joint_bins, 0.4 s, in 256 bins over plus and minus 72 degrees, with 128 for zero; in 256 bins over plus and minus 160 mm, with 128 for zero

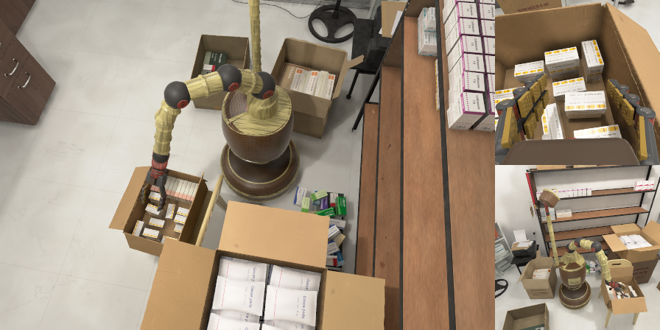R joints 142 45 25 89 -58 -35 24, -465 -555 594, -15 -73 -66, -98 21 -1, 90. Torso joints 29. Base. Camera 212 -1007 2323, -12 39 -91, 98 18 -5

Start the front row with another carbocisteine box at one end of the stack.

128 131 129 125 130 127 125 173 128 128 128 128
